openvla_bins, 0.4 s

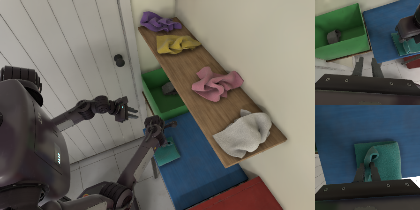R 29 201 1058, 22 57 79, 35 71 -61, 15. L -117 49 1064, 65 24 72, 12 90 -42, 22. Base. Camera 1800, -5 -61 -79

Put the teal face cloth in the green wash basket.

126 125 130 128 128 128 109 128 128 128 128 128 128 51 128 128 128
